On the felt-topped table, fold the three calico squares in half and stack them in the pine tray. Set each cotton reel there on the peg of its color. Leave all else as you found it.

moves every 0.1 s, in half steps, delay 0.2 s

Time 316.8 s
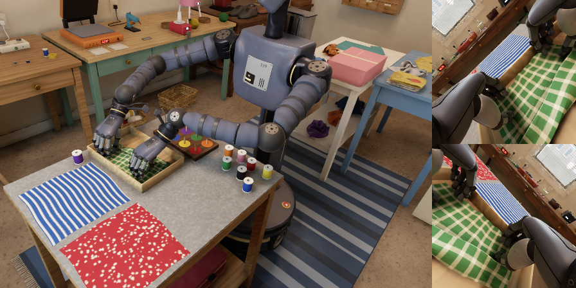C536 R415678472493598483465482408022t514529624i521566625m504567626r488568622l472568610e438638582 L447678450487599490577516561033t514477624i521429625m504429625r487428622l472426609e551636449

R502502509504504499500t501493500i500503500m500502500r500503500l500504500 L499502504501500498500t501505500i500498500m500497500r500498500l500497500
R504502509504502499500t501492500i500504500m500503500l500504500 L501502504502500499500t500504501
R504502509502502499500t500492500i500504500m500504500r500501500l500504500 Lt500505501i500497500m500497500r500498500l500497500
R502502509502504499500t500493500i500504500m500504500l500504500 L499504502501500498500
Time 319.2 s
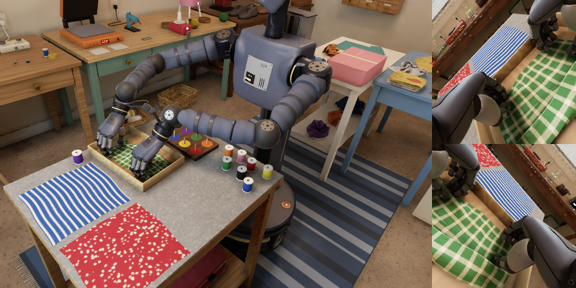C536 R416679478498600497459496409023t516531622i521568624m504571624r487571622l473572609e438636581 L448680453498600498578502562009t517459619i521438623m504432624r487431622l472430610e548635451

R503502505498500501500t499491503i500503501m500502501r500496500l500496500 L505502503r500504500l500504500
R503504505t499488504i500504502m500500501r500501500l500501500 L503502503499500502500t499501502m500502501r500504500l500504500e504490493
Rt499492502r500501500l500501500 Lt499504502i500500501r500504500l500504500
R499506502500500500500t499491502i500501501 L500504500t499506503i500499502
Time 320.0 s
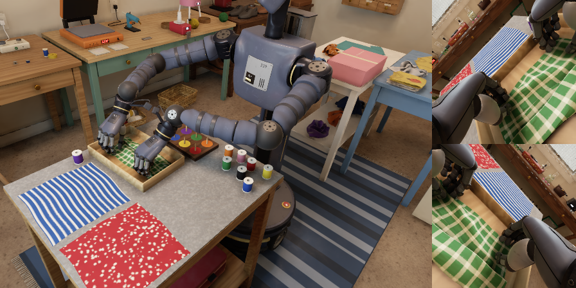C536 R417679479497600494459493409025t515527625i521567626m504567625r487567622l473570609e437637583 L450679454496600497578505562007t515463622i521442625m504439624r487442622l472441610e549635450

R500506500t500496500
Rt500497500 Lm500501500r500501500
Rt501498500 Ll500501500
Rt501499500
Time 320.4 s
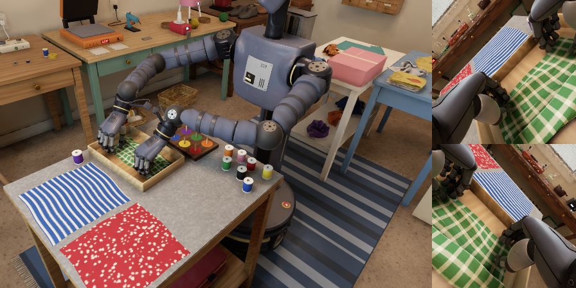C536 R417679478497600494459494409028t514524625i521567626m504567625r487567622l473570609e437637583 L450679454496600497578505562008t516463623i521441625m504440624r487443622l472442610e549635450

Rt501500500 Lm500500501
R500504500 L500504500499500502500t500497499i500502499m500501500
R500502500t501499500i500501500m500502500r500502500l500501500 L500504500497500503500t501493498i500504499m500503500r500501500
R500498500 L502506501497500505500t501486495i500508497m500504498
R500496500t500498500i500503500m500503500r500503500l500503500 L501504502497500505500t501485494i500508497m500504498
R500494500i500503500m500503500r500503500l500503500 L503504503497500503500i499508498m500504499r500501500l501501500
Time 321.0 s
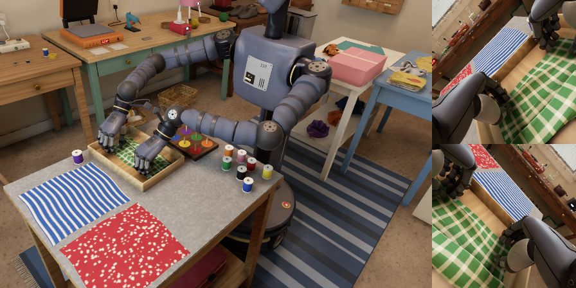C536 R417679479497600494459494409029t515524625i521567626m504567625r487568622l473570609e437637583 L449679454495600496578507562001t516459622i521444624m504442624r487445622l472443610e550635449

R500494500 L503504503497500503500t501487495
Rt500498500i500503500m500503500r500503500l500503500 L502504501497500505500i499509497l500501500
R501502502502500499500i500503500 L502504501495500505500t502485494i500510496m501504498r500502500l500502500
R504504507507500496500m500502500 L502504501
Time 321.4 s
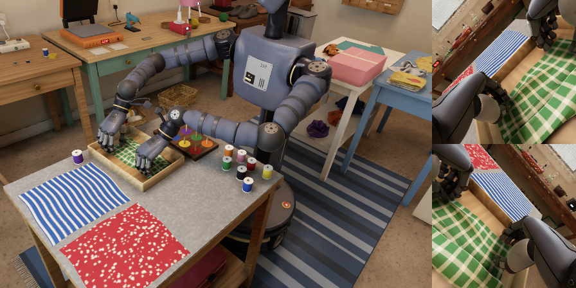C536 R417677479497600494459494409033t515522625i521570626m504570625r487571622l473573609e437636583 L450679454492599494578510562000t516458622i520444624m504444624r487445622l473443610e551636449

R506504510509500496500 L502504501497500503500
R504504507507500498500 Lm500504499
R503504503
R502506501 Ll500501500
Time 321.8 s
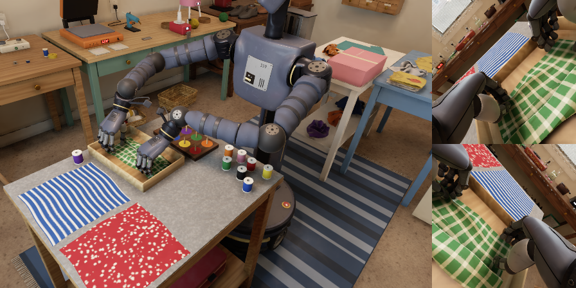C536 R418677480499600498459498409037t515521625i521573626m504573625r487573622l473575609e437635583 L450679454489599491577515562000t516457622i521444625m505444624r487447622l473445610e552637448

R500510500 Lm500505498r500501500
R500510500 Li499511496
R500510500
R500510500501500498500
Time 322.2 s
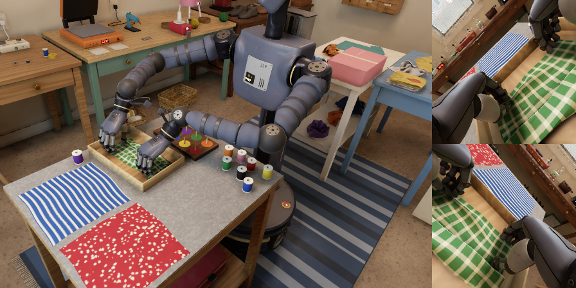C536 R418678481500600500459499409037t515521625i521573626m504573625r487573622l473575609e437636583 L450679454488599491577515562000t516457622i521444625m504444624r487448622l472446610e552637448

R500508500
R500508500
L500506500
hold
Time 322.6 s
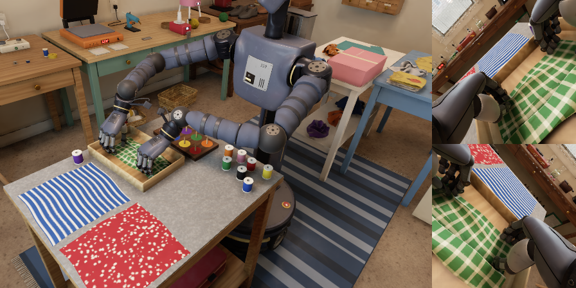C536 R418679481500600500459500409037t515521625i521573626m504573625r487573622l473575609e437636583 L450679455488599490577515562000t516457622i521443625m504445624r487448622l472446610e552637448

hold
R501508502t500503499i500498499r500495500l499495500
R501508504499500502500t501509499i500495499m500499500r500494500
R501510504t501516497i500492499m500496500l500495500
R501510504498500501500t502522495i500489498m500494499
R503508505t502519494i499490497m500494498r500498500l500497500
R503508505498502499500t501513496i499492498m500494499r500496500l500496500
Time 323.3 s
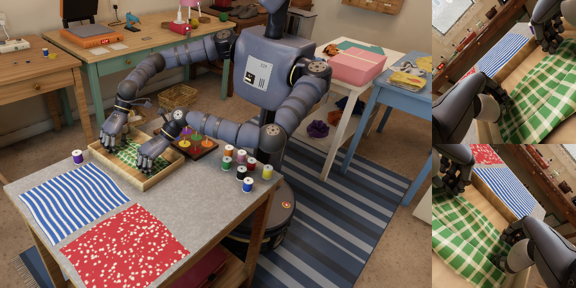C536 R418679481499600499459499409022t516532623i521567625m504571625r487568622l472570609e437636584 L450679455488599490577515562000t516457622i521443625m504445624r487448622l472446610e552637448

R501506504i500495499m500495500r500496500l500496500
R501506504498500501500t498486506i501503503m500499502
R501506504m500499502
R500506506t499495502i500502501m500501501r500497500l500497500
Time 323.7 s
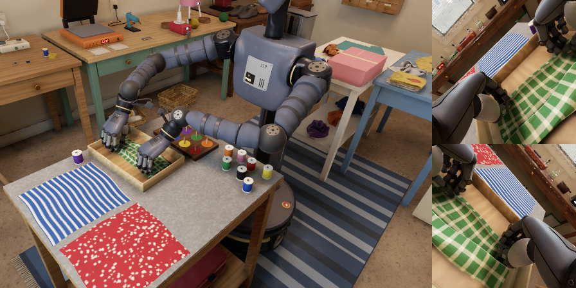C536 R419680482499600497458497409001t517545619i521560623m504563623r487564622l473565609e437637586 L450679455488599491577515562000t516457622i521443625m504445624r487448622l472446610e552637448

R502510507498500501500t501510497i500495498m500497499r500496500l500496500
R503510505495500503500t502518493i499490497m500495498r500496500
R501508504493500502500
R501508504493500502500l500499500
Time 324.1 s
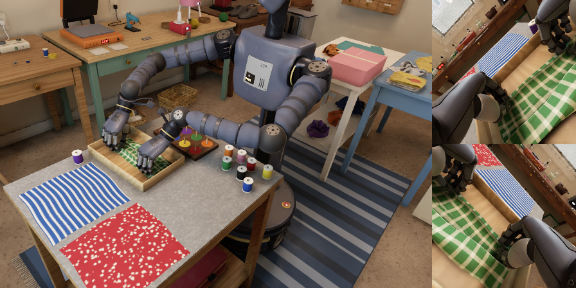C536 R419680483497600495459494409003t516543621i521559624m504562624r487560622l473562609e437637588 L450679455488599491577515562000t516457622i521443625m504445624r487448622l472446610e552637448

R500508506495500503500i500493498m500498500r500499500l500499500
R500506506495500503500t502510496i500492498r500499500l500498500
R502506507495500503500t502511496m500498500r500498500
R500506506496500501500i499491497
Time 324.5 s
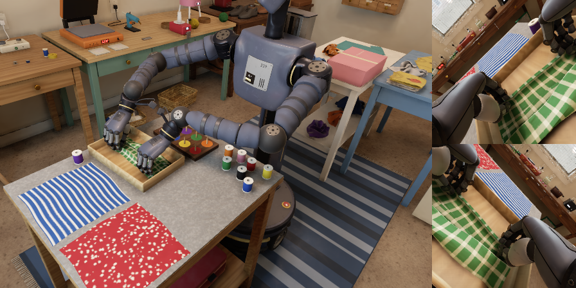C536 R420680483495599490459489410000t516546620i521559624m504558623r487558622l473560609e438638591 L450679455488599491577515562000t516457622i521443625m504445624r487448622l472446610e552637448

R499506504498500501500t502512495m500497499r500498500l500498500
Ri499490497
R499506502500500500500t502512495
Rr500499500
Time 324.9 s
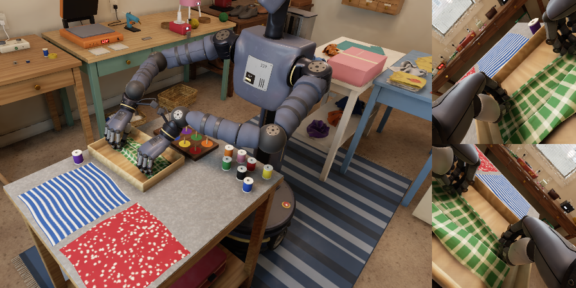C536 R420680484494599487459485410000t516547621i521559624m504558624r487557622l473559609e438639593 L450679455488599491577515562000t516457622i521443625m504445624r487448622l472446610e552637448

Rm500497499l500499500
Ri500489496
Rr500499500
Rt502513494
hold
Rm501497499
L500504500
R500502500 L500500500
R500496500m500497499 L500494500
R500488500 L502486501500498500500
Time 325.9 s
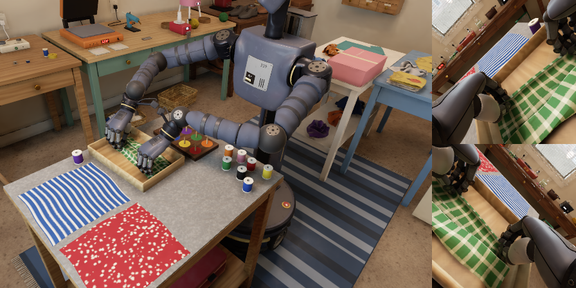C536 R420680484494599486459485410000t516547621i522559625m504557624r487554622l473557609e438639593 L450679455488599491577515562000t516457622i521443625m504445624r487448622l472446610e552637448

R500478500500498500500 L504478501t502485494
R499474502 L503474503
R499474502500498500500 L503474503500498500500
R500476500500498500500 L503476503t502484493m500505498l500501500
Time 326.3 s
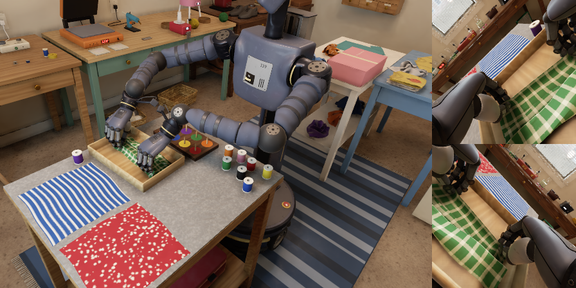C536 R420677484494599487460486410000t516547621i522559625m504557624r487554622l473557609e438638593 L451677455488599491577515562000t516457622i521444625m504445624r487448622l472446610e552636448

R500476500500498500500 L503478503500498500500
R502476501500498500500 L504476501
R501476502500498500500 L504476501500498500500i499512496r500501500e495474495
R499482502500498500500 L501482502500498500500e495478497
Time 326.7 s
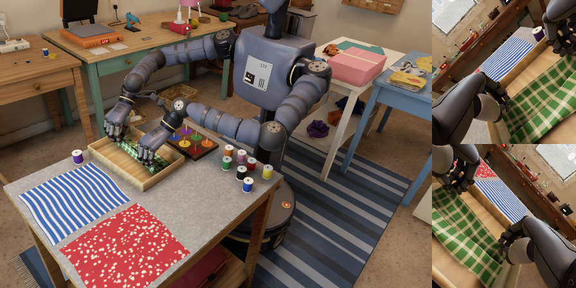C536 R420671485494599487461486409000t516547621i522559625m504557624r487554622l473557609e437635593 L451671456488599491576515563000t516457622i521443625m504445624r487448622l472447610e552633447

R500490500 L501490502500498500500
R500496500 Lm501505498
R500500500
Li500512495
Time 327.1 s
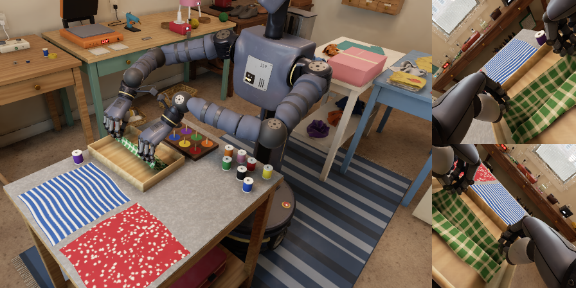C536 R420667485495599487462486409000t516547621i522559625m504557624r487554622l473557609e436634593 L452666456488599490575515564000t516457622i520444625m504445624r487449622l472447610e551631447

Lm500505498
hold
hold
hold
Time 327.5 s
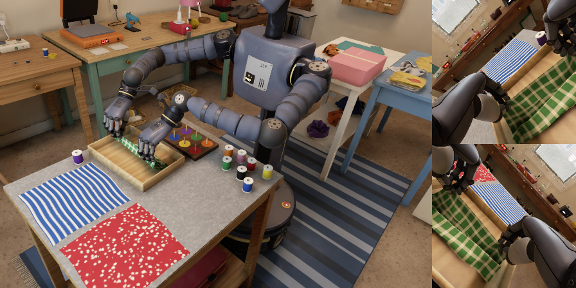C536 R420667485495599487462486409000t516547621i522559625m504557624r487554622l473557609e436634593 L452666456488599490575515564000t516457622i521444625m504445625r487449622l472447610e551631447

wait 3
R500494500 L502494501
R501486502500498500500 L503486503498498499500
R503476505 L505476505
R503470505500498500500e494476507 L506470508500498500500
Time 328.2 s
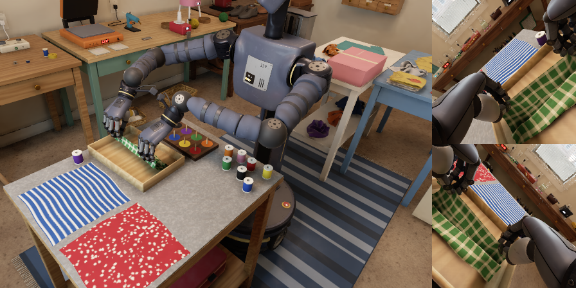C536 R420666485495599487462486409000t516547621i522559625m504557624r487554622l473557609e436634593 L452666456488599490575515564000t516457622i521444625m504445625r487449622l472447610e551630447

R505460505499496502500 L508462508500496500500
R507452506499496502500 L510454509500496500500
R506450508500496500500 L509450511500496500500
R506450510 L509450513
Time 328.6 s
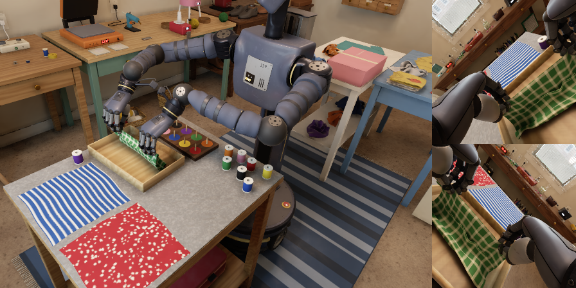C536 R421658486494599486465485408000t516547621i522559625m504557624r487554622l473557609e435629594 L453658458489599489573516566000t516457622i521444625m504445625r487449622l472447610e550626446

R506450510500496500500 L507450512500498500500
R506452508 L508452510e492464500
R507450506 L509450511500496500500e492458500
R506450508500498500500 L509450511e491462502
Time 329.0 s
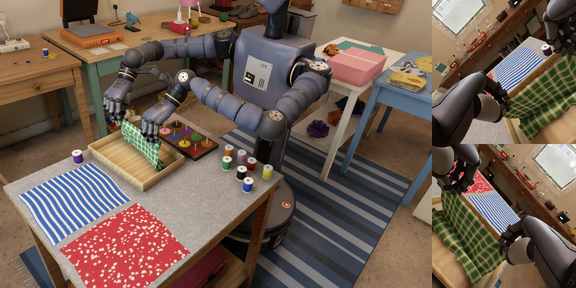C536 R422648487495599486467485407000t516547621i522559625m504557624r487554622l473557609e435626595 L455648460489599489572516568000t516457622i521444625m504445625r487449622l472447610e549623446

R506450508 L509450511
R506452508500498500500 L509450511501498498500
R508450508 L509452511
R508450508500498500500 L508452510500498500500
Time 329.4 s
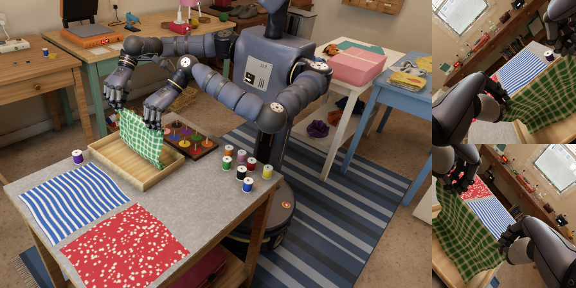C536 R424636489495599486468485406000t516547621i522559625m504557624r487554622l473557609e434621594 L457635463489599489571516569000t516457622i521444625m504445625r487449622l472447610e548614446

R506458508 L506458510
R505466505 L506466508
R503476505 L505476505
R503484503500498500500 L503482503
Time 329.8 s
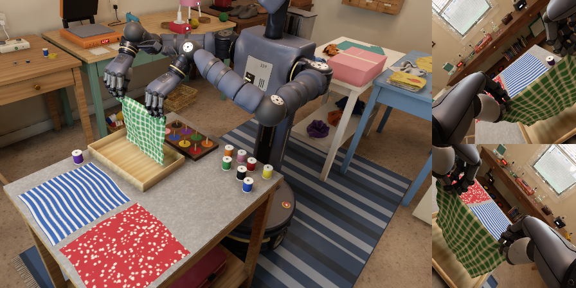C536 R425626491495599486469485406000t516547621i522559625m504557624r487554622l473557609e433617593 L458626465489599489570515570000t516457622i521444625m504445625r487449622l472447610e546609447

R501494502
hold
R500502500
hold
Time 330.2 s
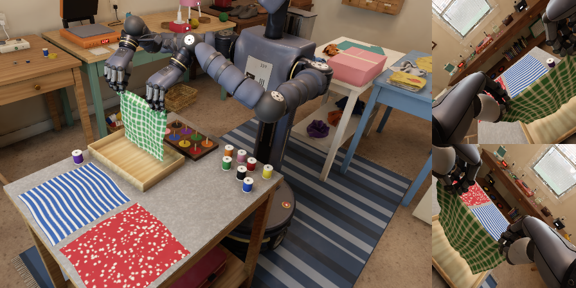C536 R426622491495599485470485406000t516547621i522559625m504557624r487554622l473557609e433616593 L459622466489599489570515570000t516457622i521444625m504445625r487449622l472447610e546608448

hold
hold
hold
hold
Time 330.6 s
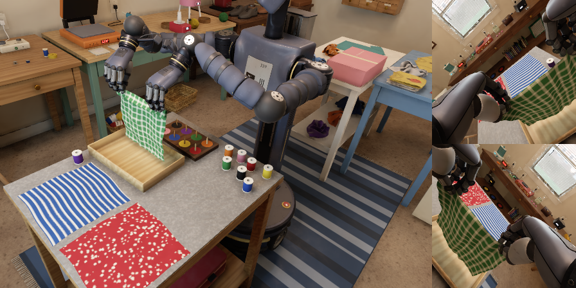C536 R426622491495599485470485406000t516547621i522559625m504557624r487554622l473557609e433616593 L459622465489599489570515570000t516457622i521444625m504445625r487449622l472447610e546608448

hold
hold
hold
hold
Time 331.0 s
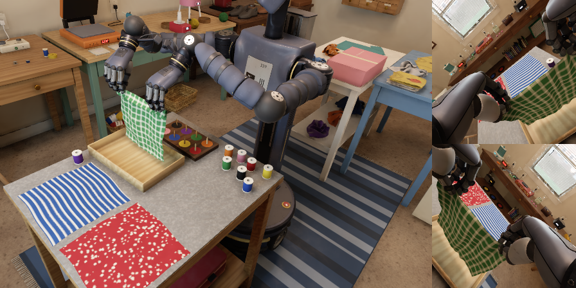C536 R426622491495599485470485406000t516547621i522559625m504557624r487554622l473557609e433616593 L459622466489599489570515570000t516457622i521444625m504445625r487449622l472447610e546608448

hold
hold
hold
R503502505 L505502505e505484497
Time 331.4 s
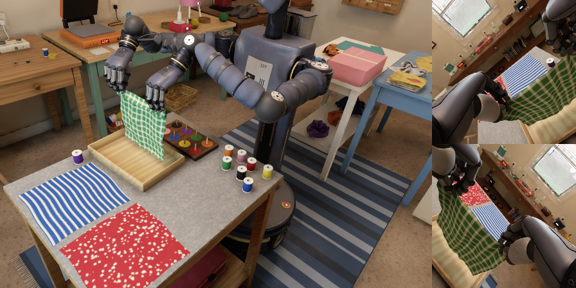C536 R426622491495599485470485406000t516547621i522559625m504557624r487554622l473557609e433616593 L459622466489599489570515570000t516457622i521444625m504445625r487449622l472447610e546608448

R508504510 L509504511500498500500e507478496
R510506515 L513506514e505480497
R514510516 L514508516e505486497
R512514516 L514512518500498500500e502484501
